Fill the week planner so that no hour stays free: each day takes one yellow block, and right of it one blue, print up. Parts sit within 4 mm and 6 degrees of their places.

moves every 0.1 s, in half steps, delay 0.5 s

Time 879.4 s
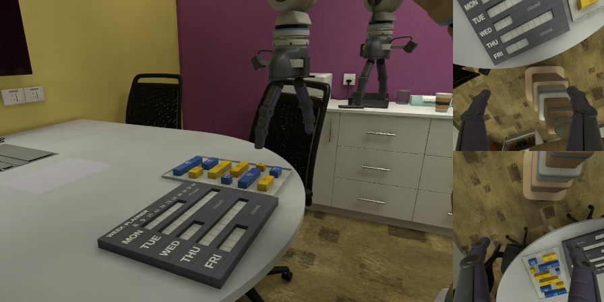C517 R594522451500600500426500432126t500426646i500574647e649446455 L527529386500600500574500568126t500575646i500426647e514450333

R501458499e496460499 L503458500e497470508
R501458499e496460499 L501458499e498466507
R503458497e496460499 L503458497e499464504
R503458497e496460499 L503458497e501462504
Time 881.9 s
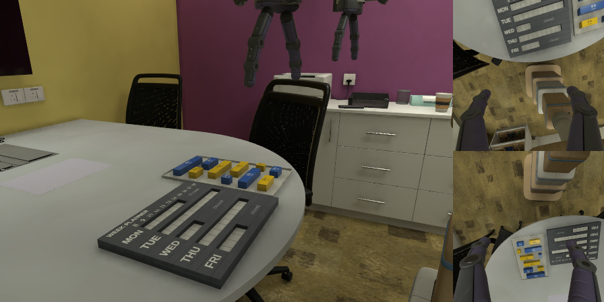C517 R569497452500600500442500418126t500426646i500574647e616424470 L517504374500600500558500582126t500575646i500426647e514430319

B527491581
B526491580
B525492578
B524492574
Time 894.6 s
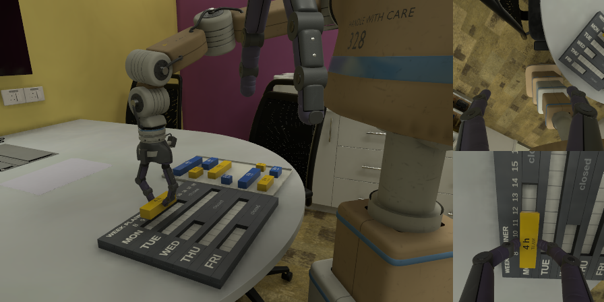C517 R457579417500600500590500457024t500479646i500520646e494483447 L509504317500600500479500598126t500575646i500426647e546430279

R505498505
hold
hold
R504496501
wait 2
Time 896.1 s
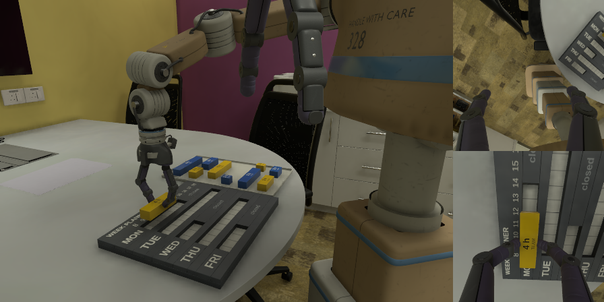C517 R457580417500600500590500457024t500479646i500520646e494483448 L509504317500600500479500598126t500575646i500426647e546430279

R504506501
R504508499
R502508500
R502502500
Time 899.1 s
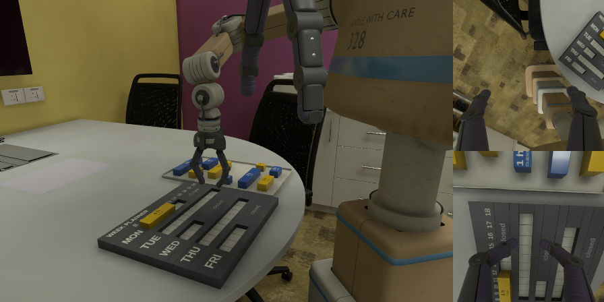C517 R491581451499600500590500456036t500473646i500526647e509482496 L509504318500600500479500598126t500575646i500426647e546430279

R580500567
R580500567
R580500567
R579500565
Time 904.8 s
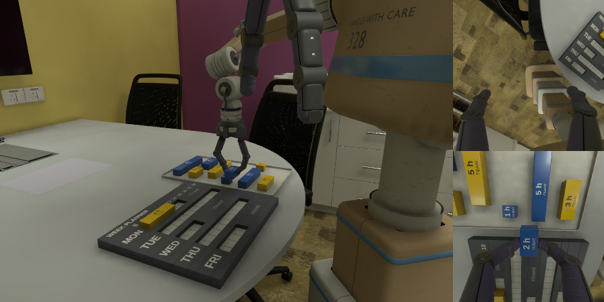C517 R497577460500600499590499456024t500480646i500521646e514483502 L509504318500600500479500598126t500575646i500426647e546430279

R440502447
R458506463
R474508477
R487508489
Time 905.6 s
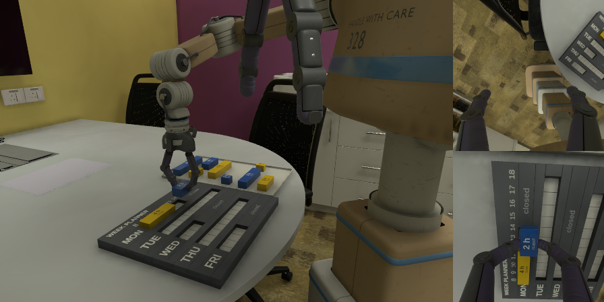C517 R467579435500600500590500456024t500480646i500521646e497485471 L509504317500600500479500598126t500575646i500426647e546430279

R504498501
hold
R502504501500502500500
R500510500
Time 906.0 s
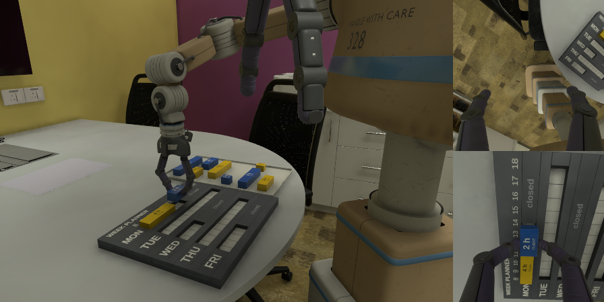C517 R465580434500600500590500456024t500480646i500521646e497486470 L509504317500600500479500598126t500575646i500426647e546430279

R500514498
R501512496
R501508496
R501506498
R504504499
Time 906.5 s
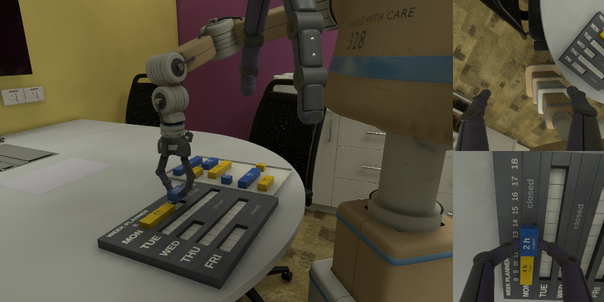C517 R465581435500600500590500456024t500480646i500521646e497486470 L509504317500600500479500598126t500575646i500426647e546430279

R504504501
R502506501
R502508500
R502504500
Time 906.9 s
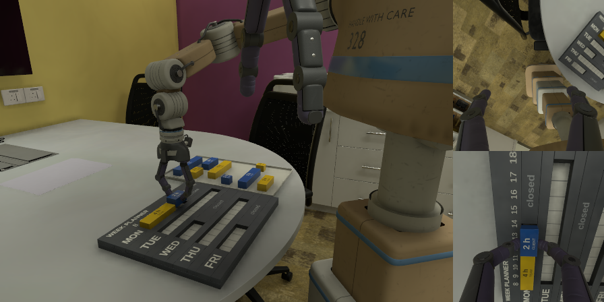C517 R465584434500600500590500456024t500480646i500521646e497488468 L509504317500600500479500598126t500575646i500426647e546430279

hold
hold
hold
hold
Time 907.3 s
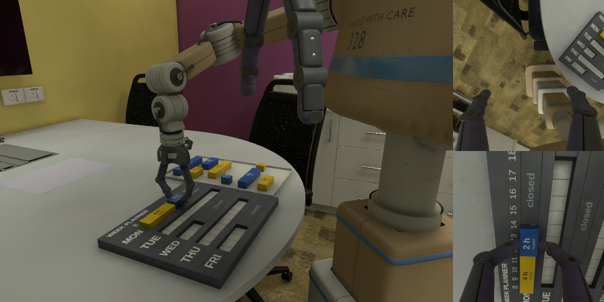C517 R465586434500600500590500456024t500480646i500521646e497489468 L509504317500600500479500598126t500575646i500426647e546430279

hold
R504496501
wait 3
R502498500t500509497i500486496
R502500500t500501500i500499500
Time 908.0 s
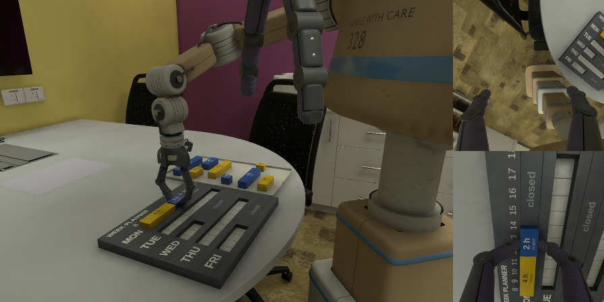C517 R465587434500600500590500456024t500480646i500521646e497490467 L509504317500600500479500598126t500575646i500426647e546430279

R504500499t500498500i500502500
Rt500496500i500504500
R506492499t500496500i500504500
R506482501i500503500
R508470508t500498500
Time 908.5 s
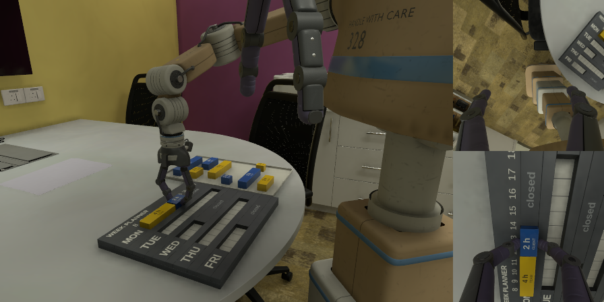C517 R465587434500600500590500456025t500480646i500521647e497490467 L509504317500600500479500598126t500575646i500426647e546430279

R511462522
R520468549t500499500
R529480571t500499500
R537492584
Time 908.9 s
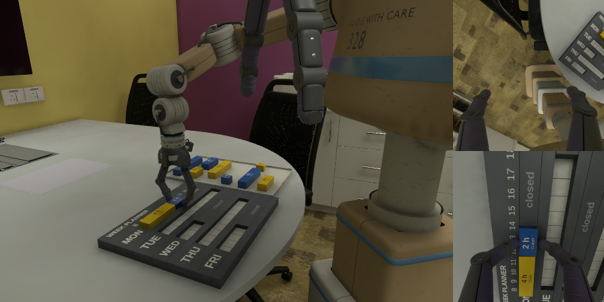C517 R466586434500600500590500456034t500475646i500526647e497489468 L509504317500600500479500598126t500575646i500426647e546430279

R538498590
R538500590
R538502590
R538502590
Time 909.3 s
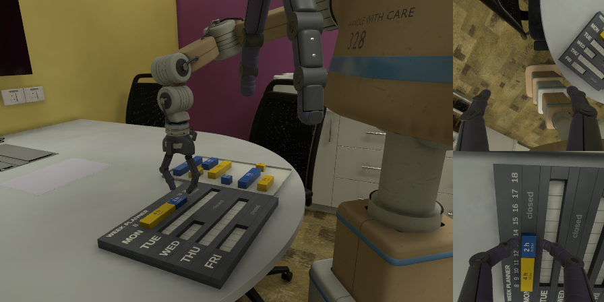C517 R469580444500600500590500456036t500474646i500526647e500485480 L509504317500600500479500598126t500575646i500426647e546430279

R538500592
R538500590
R538500588
R538500588500498500500
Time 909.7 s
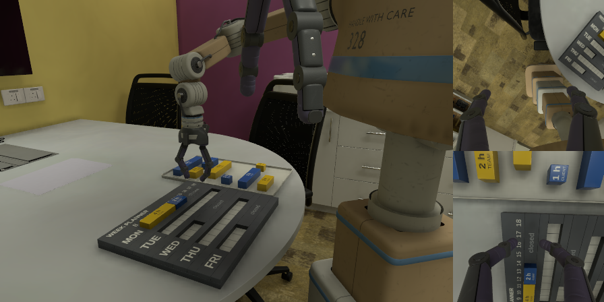C517 R477581463500600500590500456036t500473646i500526647e510484496 L509504318500600500479500598126t500575646i500426647e546430279

R538500588
R533500576
R526500557
R518498541
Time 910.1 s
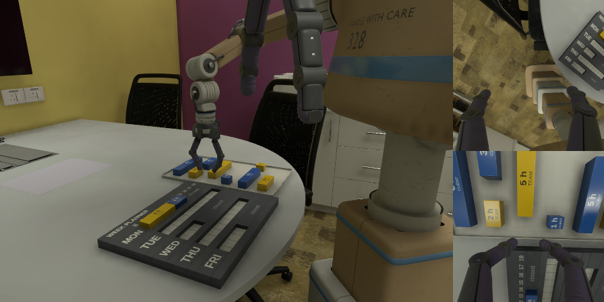C517 R485581483500600500590500456036t500473646i500526647e522481509 L509504318500600500479500598126t500575646i500426647e546430279

R512498526
R507498513
R505496505
hold
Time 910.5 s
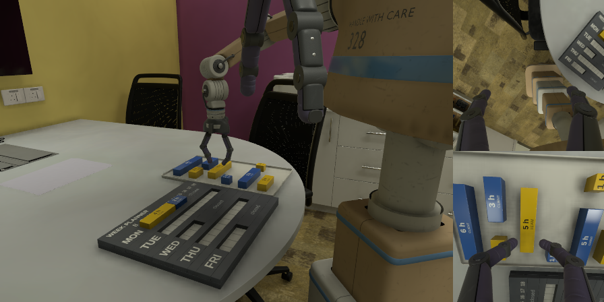C517 R491582500500600500590500457036t500473646i500526647e531479516 L509504318500600500479500598126t500575646i500426647e546430279

hold
hold
hold
hold
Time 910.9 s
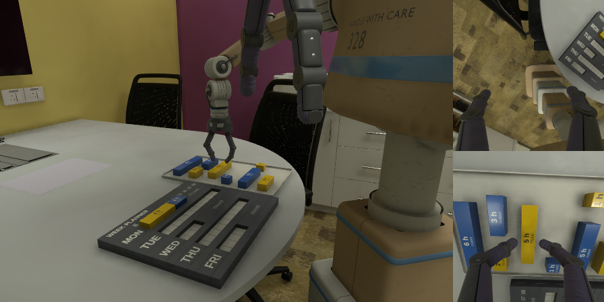C517 R493582504500600500590500456036t500473646i500526647e533478517 L509504318500600500479500598126t500575646i500426647e546430279

R501498498
hold
R501496498
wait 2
R501510496t500498500i500502500
R501524494
R501528496t500498500i500502500
R501522498500502500500e483506490
R502514500
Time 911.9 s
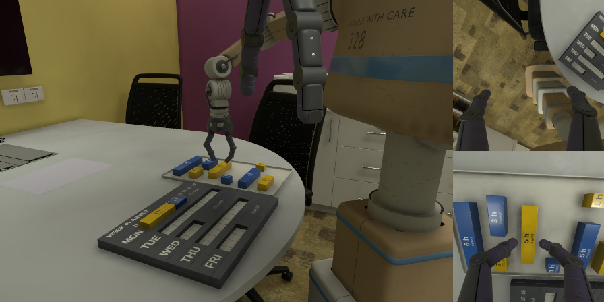C517 R493582504500600500590500456036t500473646i500526647e533478517 L509504318500600500479500598126t500575646i500426647e546430279

R502506500
hold
hold
hold
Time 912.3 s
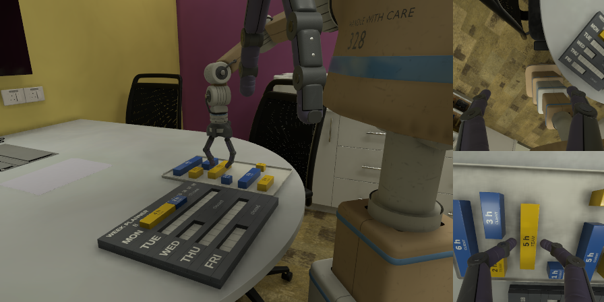C517 R493588503500600500590500456040t500471646i500528647e531480515 L509504318500600500479500598126t500575646i500426647e546430279

Rt500505500i500495500
hold
Rt500505500i500495500
Rt500505500i500495500
Rt500505500i500495500
Rt500505500i500495500
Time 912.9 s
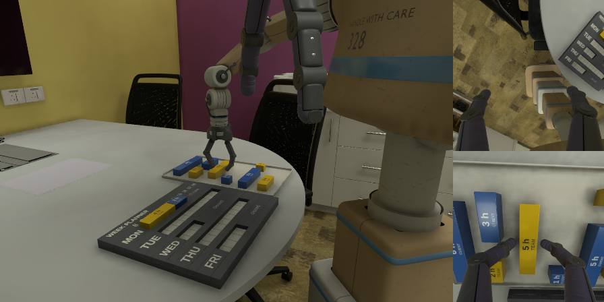C517 R493589503500600500590500456041t500471646i500528647e530481515 L509504318500600500479500598126t500575646i500426647e546430279

Rt500504499i500494498
Rt500510496i500484494
R501498498t500516493i500475489
Rt500517493i500474489
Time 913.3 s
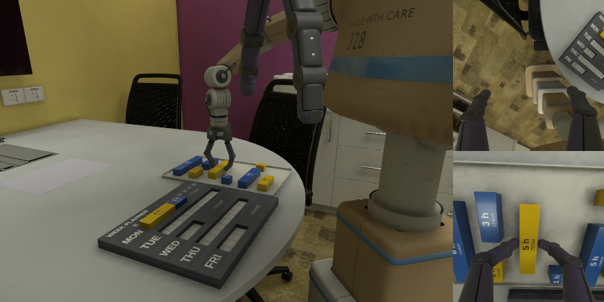C517 R493589503500600500590500456028t500478646i500522647e530481515 L509504318500600500479500598126t500575646i500426647e546430279

R501490498t500517493i500473489
R502476500
R500462492
R497450480t500517493i500474489
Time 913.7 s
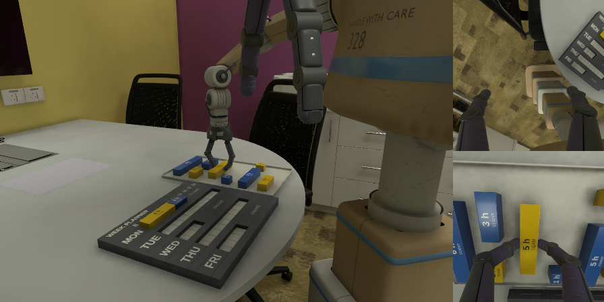C517 R492590503500600500590500456025t500480646i500521646e530481515 L509504318500600500479500598126t500575646i500426647e546430279

R491448455
R484460426
R478476407
R476488399
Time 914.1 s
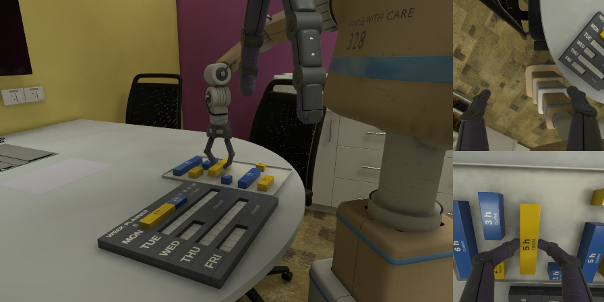C517 R492586502500600500590500456024t500480646i500520646e531479516 L509504318500600500479500598126t500575646i500426647e546430279

R478496400
R478498398
R478498398
R478496398500498500500e438512429
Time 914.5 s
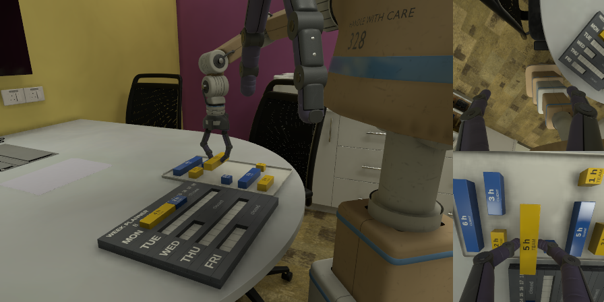C517 R489578491500600500590500456024t500480646i500520646e529478515 L509504318500600500479500598126t500575646i500426647e546430279

R475496397e441506424
R475496397
R477496396
R478496398
